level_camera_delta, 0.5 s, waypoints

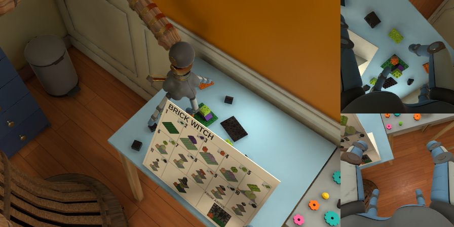R 169 962 93, 45 87 20, -15 29 -94, 195, tips 0 -110 179, 109 0 179, 0 109 179, -109 0 179. L 19 1117 706, 0 100 0, -65 -1 76, 77, tips 0 56 179, 146 0 158, 0 -41 173, -143 0 160. Base. Camera 1198, -2 86 51, 100 2 0

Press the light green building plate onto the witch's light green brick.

R500500500500500500500 L462526502500499500474t500482489i500500500m500508490r497500497 B500500500
